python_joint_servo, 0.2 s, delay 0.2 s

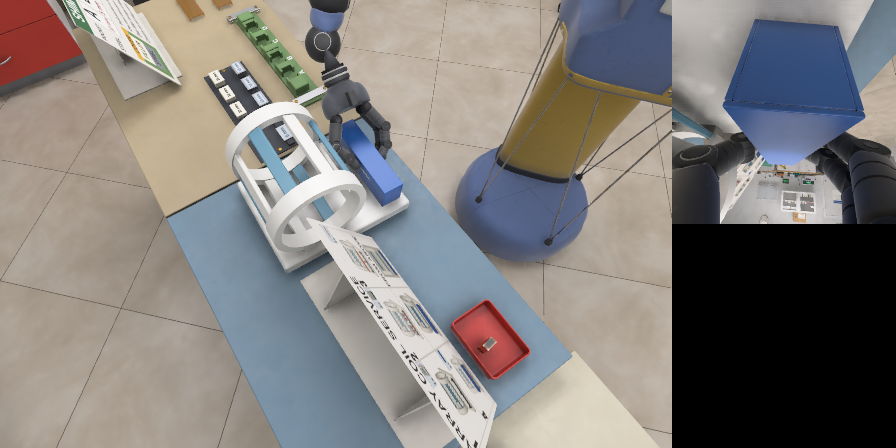R joints 19 112 -49 114 -10 32 -20, 590 -599 80, 49 57 -66, -77 64 -2, 43, tips 0 -34 176, 15 33 177, -15 32 177. Torso joints 613. Base. Camera 1131 -470 844, -41 -16 -90, -34 94 -1
arm.servo_j([0.328, 1.955, -0.848, 1.987, -0.182, 0.555, -0.357])
arm.gripper.move(0.043)
arm.move_thumb(0.000, -0.034, 0.176)
arm.move_index(0.015, 0.033, 0.177)
arm.move_middle(-0.015, 0.032, 0.177)
torso.move(0.613)
base.move(0.000, 0.000, 0.000)

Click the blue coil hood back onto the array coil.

arm.servo_j([0.332, 1.964, -0.841, 1.996, -0.192, 0.551, -0.348])
arm.gripper.move(0.029)
arm.move_thumb(0.000, -0.006, 0.165)
arm.move_index(0.015, 0.009, 0.171)
arm.move_middle(-0.015, 0.009, 0.171)
torso.move(0.612)
